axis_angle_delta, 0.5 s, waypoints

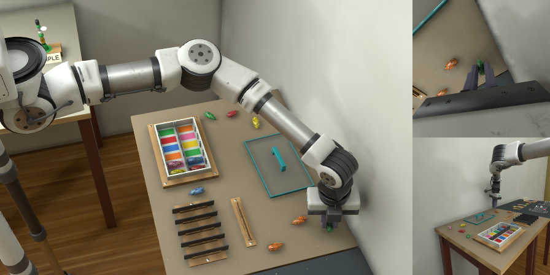R 816 -320 35, 12 -2 -99, 89 -44 12, 16. Base. Camera 303 -786 1071, 25 60 -76, 93 -38 0

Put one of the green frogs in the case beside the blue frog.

position: -4.8 7.4 3.4; rotation: 0.13 0.03 -0.99 15.2; gripper: 1.4
base: -0.1 0.0 0.0
